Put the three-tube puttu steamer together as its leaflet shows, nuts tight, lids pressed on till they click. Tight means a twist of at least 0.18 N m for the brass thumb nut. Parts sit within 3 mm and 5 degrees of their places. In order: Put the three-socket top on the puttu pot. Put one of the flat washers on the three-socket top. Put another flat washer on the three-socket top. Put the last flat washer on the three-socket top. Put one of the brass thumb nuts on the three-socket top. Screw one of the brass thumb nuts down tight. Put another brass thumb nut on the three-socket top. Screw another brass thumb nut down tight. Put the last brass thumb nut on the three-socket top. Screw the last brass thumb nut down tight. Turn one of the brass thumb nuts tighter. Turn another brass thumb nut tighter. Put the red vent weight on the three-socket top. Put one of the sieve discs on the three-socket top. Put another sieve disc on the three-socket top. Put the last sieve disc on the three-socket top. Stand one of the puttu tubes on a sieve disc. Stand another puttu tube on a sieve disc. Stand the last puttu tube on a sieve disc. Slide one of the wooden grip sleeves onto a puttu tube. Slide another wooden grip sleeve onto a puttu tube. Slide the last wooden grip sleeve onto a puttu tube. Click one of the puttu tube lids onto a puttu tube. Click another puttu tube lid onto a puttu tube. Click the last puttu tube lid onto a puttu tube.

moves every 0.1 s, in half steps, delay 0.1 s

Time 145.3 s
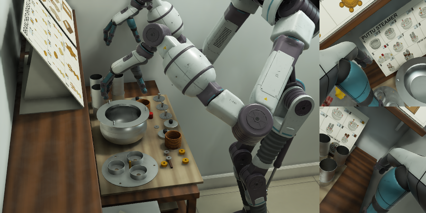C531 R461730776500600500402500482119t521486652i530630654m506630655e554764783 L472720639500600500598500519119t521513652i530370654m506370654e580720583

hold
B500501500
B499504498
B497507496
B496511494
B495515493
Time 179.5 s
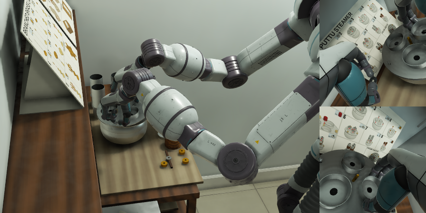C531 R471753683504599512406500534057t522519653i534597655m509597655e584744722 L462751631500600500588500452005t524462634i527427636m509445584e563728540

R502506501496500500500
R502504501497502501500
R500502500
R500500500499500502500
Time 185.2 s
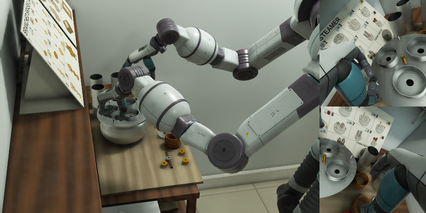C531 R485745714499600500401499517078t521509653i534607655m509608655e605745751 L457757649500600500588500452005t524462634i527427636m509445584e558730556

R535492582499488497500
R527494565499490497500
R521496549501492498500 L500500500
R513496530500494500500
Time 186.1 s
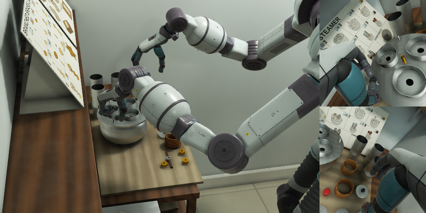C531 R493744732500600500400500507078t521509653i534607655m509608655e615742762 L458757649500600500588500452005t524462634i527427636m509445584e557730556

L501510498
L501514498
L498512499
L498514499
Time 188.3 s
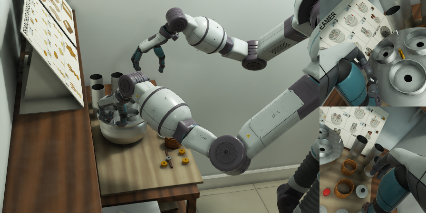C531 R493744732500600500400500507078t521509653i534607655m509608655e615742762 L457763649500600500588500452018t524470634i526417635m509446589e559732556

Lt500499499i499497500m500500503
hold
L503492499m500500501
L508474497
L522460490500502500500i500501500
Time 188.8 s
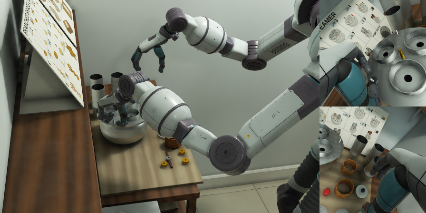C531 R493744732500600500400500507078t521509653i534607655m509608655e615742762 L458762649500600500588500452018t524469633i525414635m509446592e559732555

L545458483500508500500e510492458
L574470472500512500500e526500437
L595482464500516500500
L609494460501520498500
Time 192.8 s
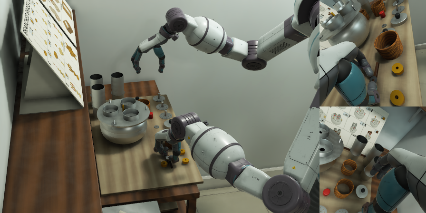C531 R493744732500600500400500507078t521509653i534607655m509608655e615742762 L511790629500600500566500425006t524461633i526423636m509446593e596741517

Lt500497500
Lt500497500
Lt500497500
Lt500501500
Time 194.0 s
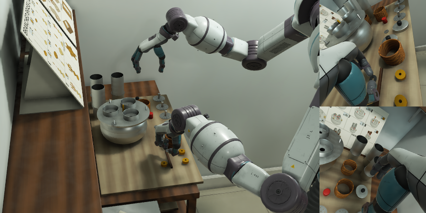C531 R493744732500600500400500507078t521509653i534607655m509608655e615742762 L511779630499600500565500424003t524458633i526423636m509446585e591738517

L467422562501530498500m500499500
L461432577501534498500
L456444586500534500500
L454452591500534500500t500497499i500503499
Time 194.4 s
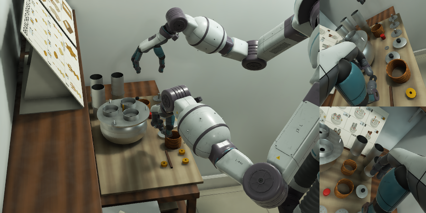C531 R493744732500600500400500507078t521509653i534607655m509608655e615742762 L504764643500600500548500412003t524458633i526423636m509445585e574733529

L454460596500534500500m500500499
L452462595500534500500m500500498
L457470590500532500500t501496498i501504498m500500497
L458478582502530501500
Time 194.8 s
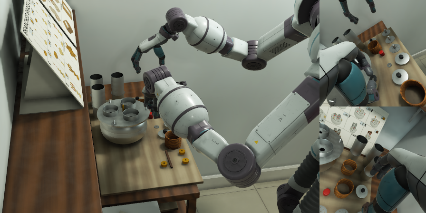C531 R493744732500600500400500507078t521509653i534607655m509608655e615742762 L495756662500600499525499403003t524458633i526423636m509445583e559728548

L467494568502522501500
L473506554500514500500
L485514533500508500500
L493516515
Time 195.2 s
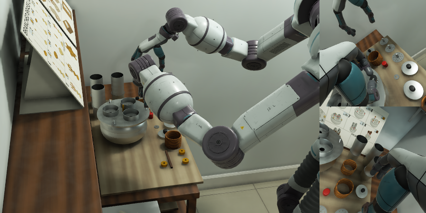C531 R493744732500600500400500507078t521509653i534607655m509608655e615742762 L489755675500600499511499401003t525458633i527423636m509445582e553726561

L499514502
L501506498t500497499i500503499
Lt500498499i500502499m500500501
Lm500500502
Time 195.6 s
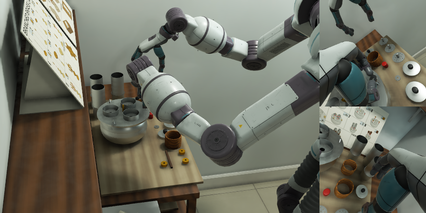C531 R493744732500600500400500507078t521509653i534607655m509608655e615742762 L489757676500600500510500401003t525458633i526423636m509445582e553726562

Lm500500503
L499504497
L499508493
L499512493
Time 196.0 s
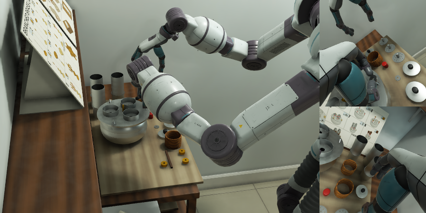C531 R493744732500600500400500507078t521509653i534607655m509608655e615742762 L489757676500600500510500401003t525458633i526423636m509445585e553727561

L500514496
L498514499
L500516500
L500516500
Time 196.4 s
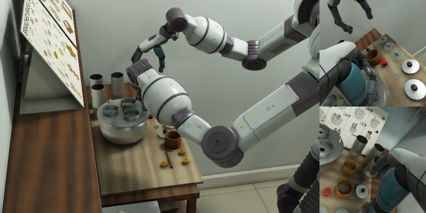C531 R493744732500600500400500507078t521509653i534607655m509608655e615742762 L488760675500600500510500401003t525458633i526423636m509445585e554728561

L500518500
L500512500
L500506500
hold
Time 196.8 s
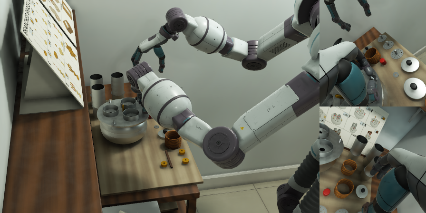C531 R493744732500600500400500507078t521509653i534607655m509608655e615742762 L488763675500600500510500401003t525458633i526423636m509445585e555729561

hold
Rt500499500i499501500m499499500
Rt500494501i497507501m498485495
Rt500487500i493514500m498459475
Rt500482499i490518498m499453454
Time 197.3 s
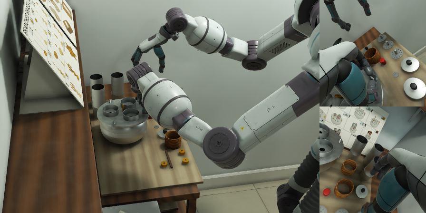C531 R493744732500600500400500507079t521505654i532612656m508596651e615742762 L488763675500600500510500401003t525458633i526423636m509445585e555729561

Rt500484498i492513498m501468452
Ri495508498
Ri498502499m501496489
Rm500499493
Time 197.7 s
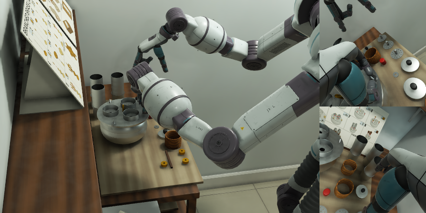C531 R493744732500600500400500507085t521486652i522629653m508555599e615742762 L488763675500600500510500401003t525458633i526423636m509445585e555729561

hold
hold
hold
hold
hold
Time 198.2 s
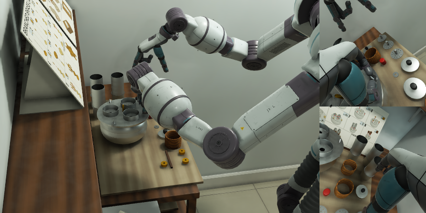C531 R493744732500600500400500507085t521486652i522629653m508554593e615742762 L488763675500600500510500401003t525458633i526423636m509445585e555729561

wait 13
Rt500503501i499491502 Li500501499
Rt500506502i499487502 Lt500499500i500501500
Rt500509501i500486501 Lt500501500i500499500
Rt500510501i500489500
Rt500510500i500490500 Lt500502500i500498500
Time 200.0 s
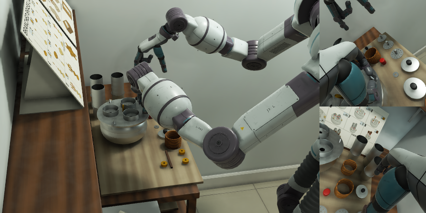C531 R493744732500600500400500507067t522496654i521612655m508554593e615742762 L488763675500600500510500401004t525459633i526423635m509445585e555729561

Rt500510499i500490497 Lt500502500
Rt500510500i501490492 Lt500505500i499495500
Rt500509500i502490487 Lt500508501i499491500m500500503
Rt500509496i503491484 Li499491500m500500506
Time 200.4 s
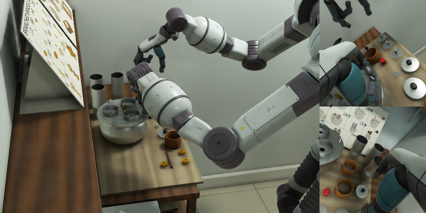C531 R493744732500600500400500507047t522508653i523598646m508554593e615742762 L488763675500600500510500401012t524464633i526418635m509445585e555729561

Rt501510488i502491489 Lt500504500i499493500m500500506
Rt502510484i502491495 Lm500500504
Rt502509484i501497499 Li500499500m500500502
Rt501509491i500497500 Lt500501500m500500502
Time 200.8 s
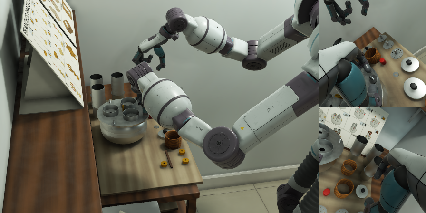C531 R493744732500600500400500507028t524522637i525587635m508554593e615742762 L488763675500600500510500401019t524468633i525411635m509445592e555729561

Rt500509496i500498500 Li500501500
Rt499499502i500497499m500500499 Li500502500
Rt500495501i500499500 Li500503500
Rt500498499
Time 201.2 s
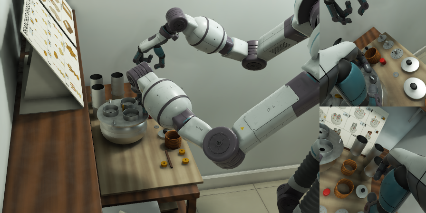C531 R493744732500600500400500507024t523525635i525585635m508554593e615742762 L488763675500600500510500401019t524469633i525413635m509445593e555729561

Rt501505498 Li500502500
Rt500503499
Rt500504500
Rt500502499i500497499
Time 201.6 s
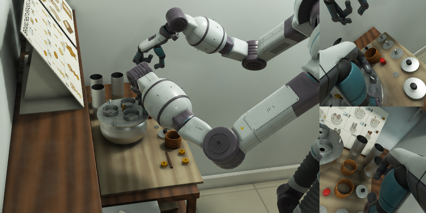C531 R493744732500600500400500507021t524529633i525585635m508554593e615742762 L488763675500600500510500401018t524468633i525415635m509445593e555729561

Rt501500500i500499500
Rt500501500
Rt500502500i500501500
R501502494500496500500i500501500
R502504481502486501500t500501500
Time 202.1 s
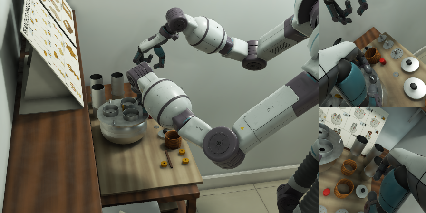C531 R493744732500600500400500506017t524532633i525584635m508554593e615742762 L488763675500600500510500401018t524468633i525415635m509445593e555729561

R506506468504476500500
R507506457506468501500
R507506451506464501500 L501492498
R508508449506462501500 L501470494500498500500
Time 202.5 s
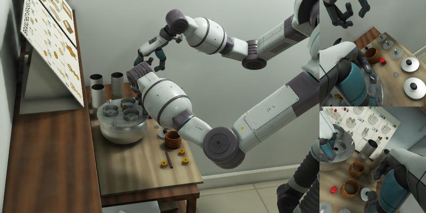C531 R494745724499600504401500486017t524532633i526585635m508554593e614742762 L488763675500600500510500401018t524468633i525415635m509445593e555729561

R509508451506462501500 L503450479500496500500
R507508451504462502500 L510446450500490500500
R507508451504462502500 L517458420500482500500
R508508449504464502500 L520474399500478500500
